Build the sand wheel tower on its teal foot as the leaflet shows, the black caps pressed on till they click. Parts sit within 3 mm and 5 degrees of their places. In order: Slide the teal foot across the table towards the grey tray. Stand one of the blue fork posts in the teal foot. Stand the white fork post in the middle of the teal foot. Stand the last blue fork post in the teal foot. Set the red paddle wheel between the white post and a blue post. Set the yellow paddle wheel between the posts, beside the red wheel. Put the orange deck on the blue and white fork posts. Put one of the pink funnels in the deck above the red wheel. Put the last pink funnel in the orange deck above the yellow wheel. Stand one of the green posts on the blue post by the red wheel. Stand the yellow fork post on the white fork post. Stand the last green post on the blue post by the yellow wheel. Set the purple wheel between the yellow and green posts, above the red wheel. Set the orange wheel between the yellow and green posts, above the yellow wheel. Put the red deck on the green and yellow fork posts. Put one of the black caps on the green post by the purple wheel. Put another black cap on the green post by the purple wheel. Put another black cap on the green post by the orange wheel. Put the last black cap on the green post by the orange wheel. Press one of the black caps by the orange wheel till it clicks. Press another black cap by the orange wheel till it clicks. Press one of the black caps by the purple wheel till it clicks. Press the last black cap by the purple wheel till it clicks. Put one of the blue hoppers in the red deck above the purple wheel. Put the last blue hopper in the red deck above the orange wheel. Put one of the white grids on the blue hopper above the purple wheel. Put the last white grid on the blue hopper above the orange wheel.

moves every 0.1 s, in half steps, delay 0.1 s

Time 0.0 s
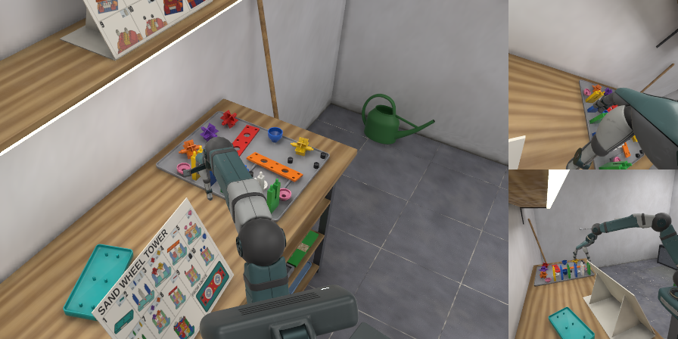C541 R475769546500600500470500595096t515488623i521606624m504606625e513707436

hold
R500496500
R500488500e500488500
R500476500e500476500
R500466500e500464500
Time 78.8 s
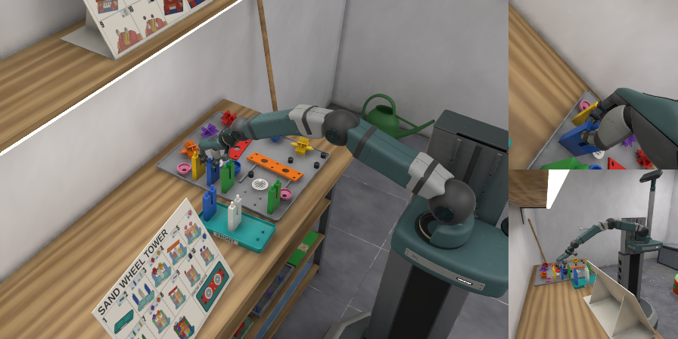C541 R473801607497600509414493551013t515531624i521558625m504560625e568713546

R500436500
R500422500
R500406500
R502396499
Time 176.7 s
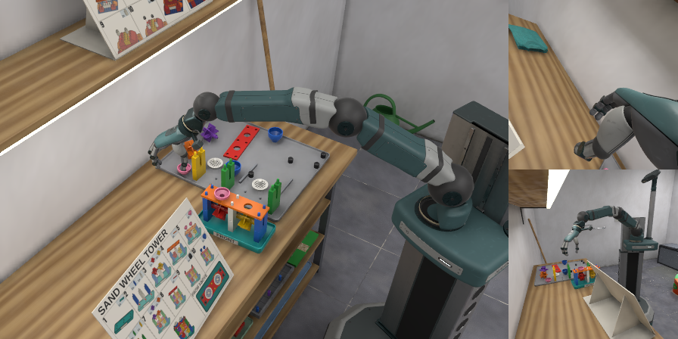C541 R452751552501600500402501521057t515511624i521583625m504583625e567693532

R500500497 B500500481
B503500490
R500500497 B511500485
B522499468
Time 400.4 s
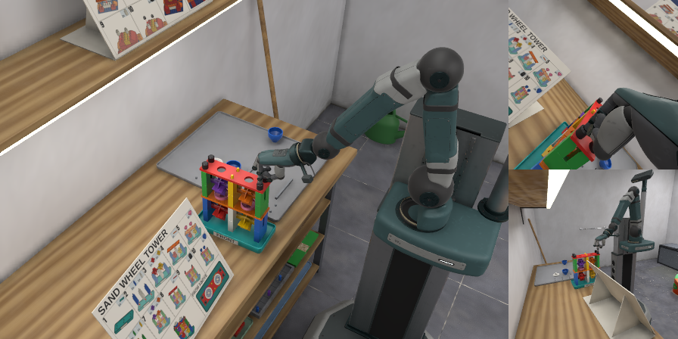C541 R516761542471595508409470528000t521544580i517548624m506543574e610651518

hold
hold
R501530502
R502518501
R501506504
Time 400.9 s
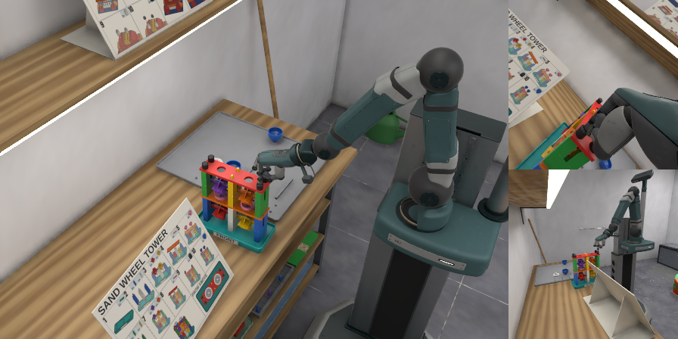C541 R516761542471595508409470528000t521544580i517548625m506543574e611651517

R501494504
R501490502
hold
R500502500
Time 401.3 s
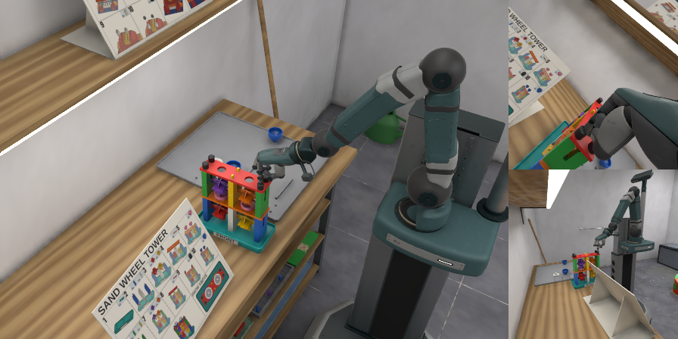C541 R516760542473596508408472528000t521544580i517548625m506543574e613651517

R500510500
R500512500
hold
hold
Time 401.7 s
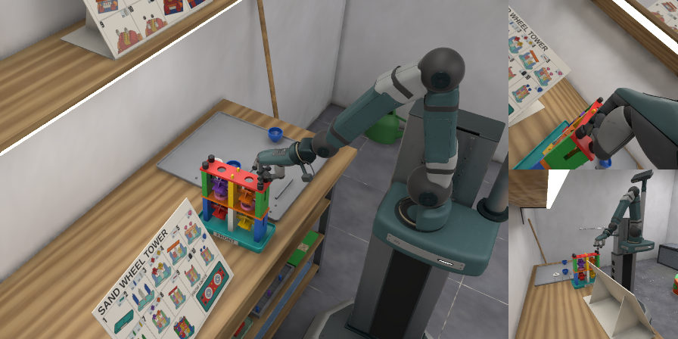C541 R516761542473596508408472528000t521544580i517548625m506543574e612651517

hold
R503492510501502498500
R508480519501504498500
R517484535500510500500
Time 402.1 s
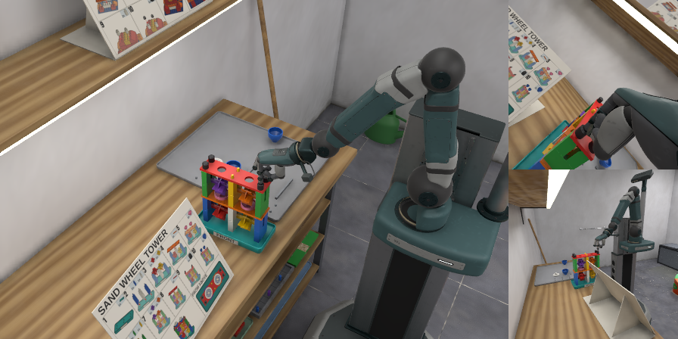C541 R516760543474596508408472529000t521544580i517548624m506543574e613651517

R524498545500512500500
R518514534501508498500
R509520516
R502514506500502500500
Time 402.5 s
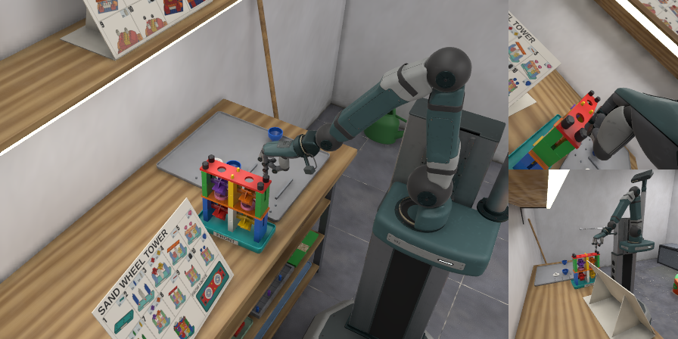C541 R520760550475596510410473534000t521544580i517548624m506543574e614651517

R501506502
hold
hold
R500514500
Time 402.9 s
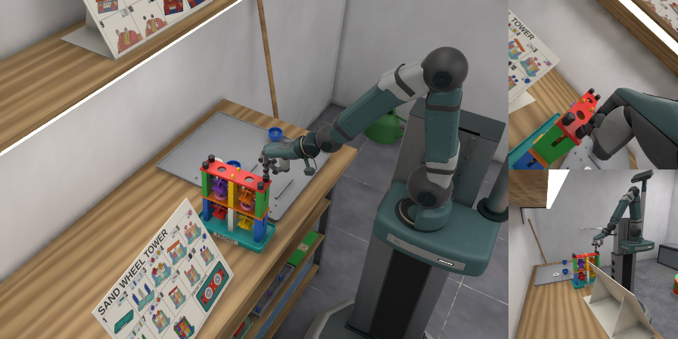C541 R520761551475596510410473535000t521544580i517548625m506543574e614651518

R500520500
R500524500
R500528500i500501500
R500530500
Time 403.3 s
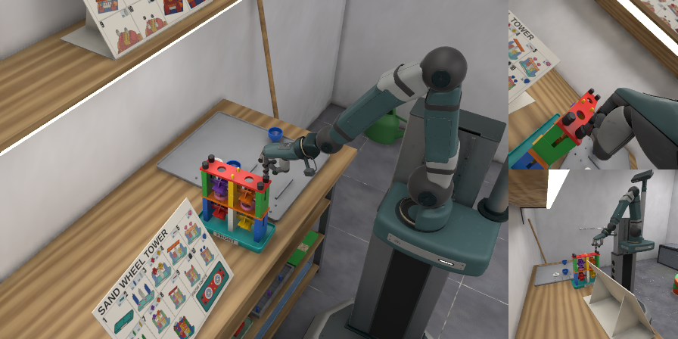C541 R520761551473596511411471535000t521544580i517547624m506543574e612651518

Ri500502501
R501530502
hold
R502522499i499503501
R502512499
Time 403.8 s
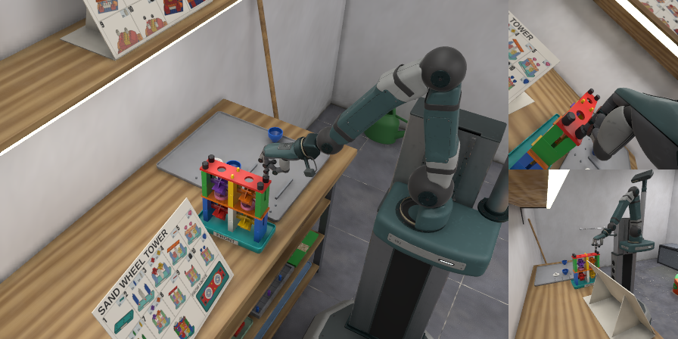C541 R520761551473596511411471535000t521544580i518547624m506543574e613651518

R500500500
R501492502
R501490502
R500496500i500499500
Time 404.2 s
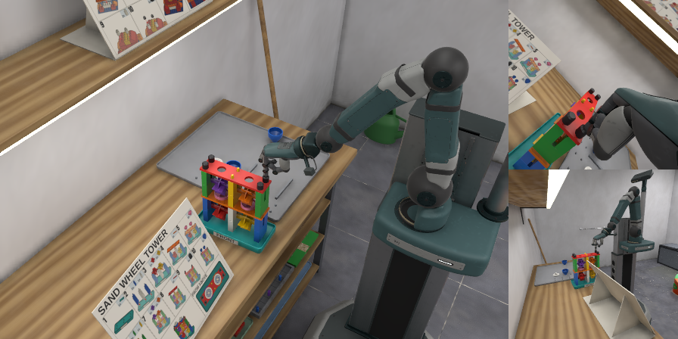C541 R520760550475596510410473535000t521544580i517549625m506543574e614651517

R500506500
R498512501
hold
hold
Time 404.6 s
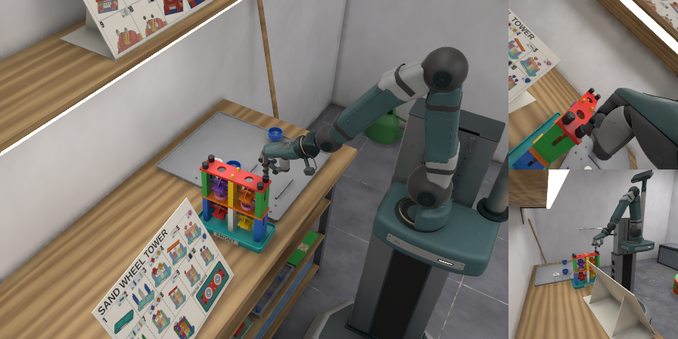C541 R520761551475596510410473535000t521544580i517548625m506543574e614651518

Ri500499500
R498494501
R494476502
R476470511
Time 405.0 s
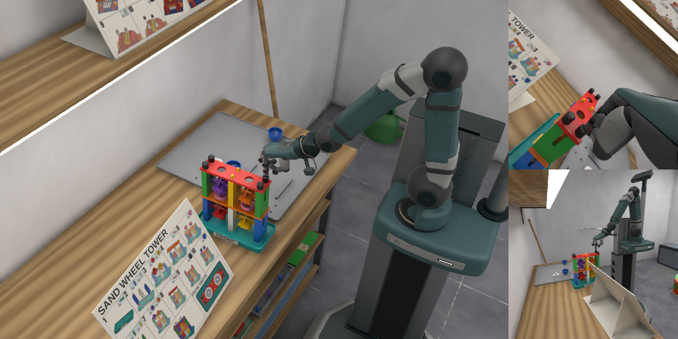C541 R520760551475596510410473535000t521544580i517547624m506543574e615651517

R450482523501500502500i500501500
R425496535501502504500
R411502543
R407500546501502504500
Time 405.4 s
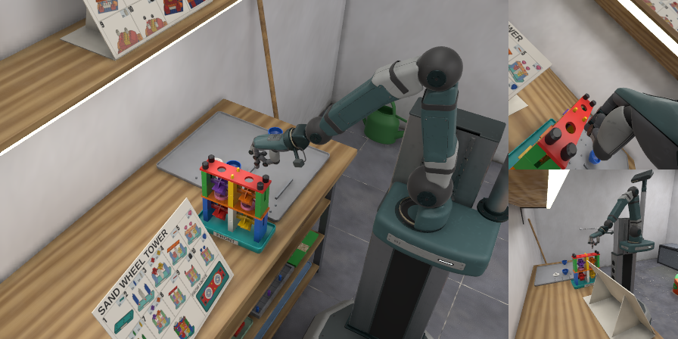C541 R510756555474596511411472535000t521544580i518545624m506543574e609652520

R405500547502502506500i500502501
R406500549
R410502548501502504500
R428502538
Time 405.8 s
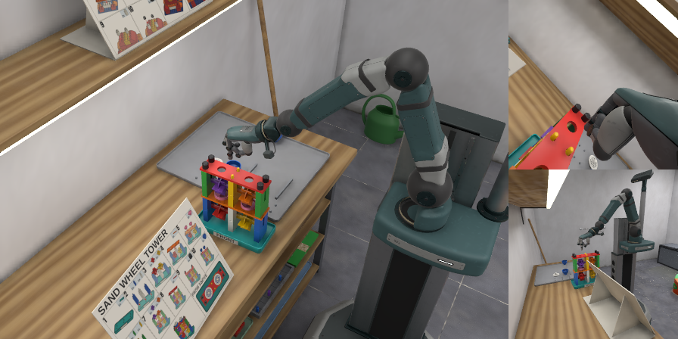C541 R488757566472595512412470537000t521544580i518547624m506543574e590659528

R454506526501500504500
R475508516503500503500
R490506507
R497502503
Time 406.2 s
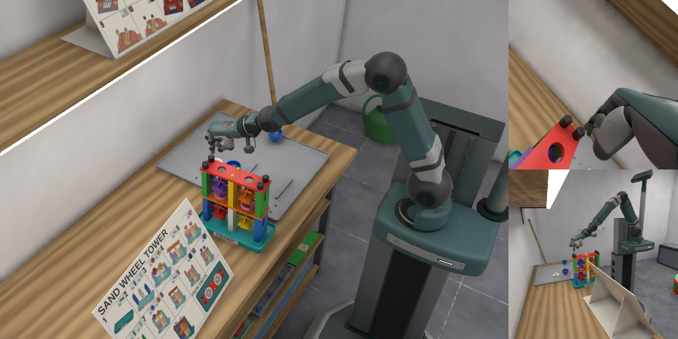C541 R479758571471595513413468537000t521544580i518547624m506543574e584662531

R498500501
hold
hold
hold
R500506500
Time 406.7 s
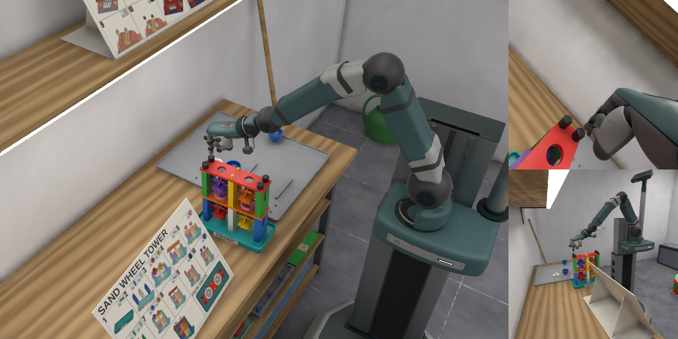C541 R479758571470595513413468537000t521544580i518547624m506543574e584662531

R500512500
R500514500498502501500
R500514500
hold
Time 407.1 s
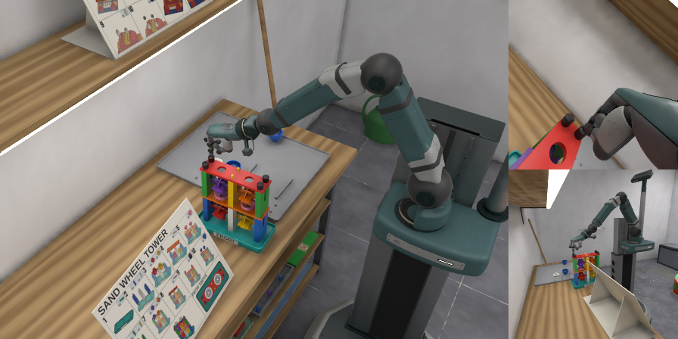C541 R478761571470595512413468538000t521544580i518547624m506543574e583663531

R500504500
Ri499501500
hold
R500506500
